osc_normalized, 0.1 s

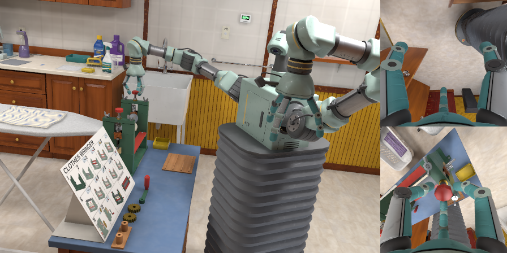R 405 -674 326, -2 0 -100, -100 7 2, 44, tips 0 -30 146, 26 15 146, -26 15 146. L 271 407 528, 0 0 -100, 0 -100 0, 142, tips 0 82 147, 71 -41 147, -71 -41 147. Base. Camera 860 1124 840, -37 -86 -35, -93 37 9

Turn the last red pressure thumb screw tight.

[0.004, -0.003, 0.001, -0.003, -0.001, 0.329, 0.38, 0.000, 0.000, 0.000, 0.000, 0.000, 0.000, 0.000, 0.000, 0.000, 0.000, 0.000, 0.000, 0.000, 0.000, 0.000, -1.00, 0.000, 0.000, 0.000, 0.000, 0.000, 0.000, 0.000, 0.000, 0.000, 0.000, 0.000, 0.000]
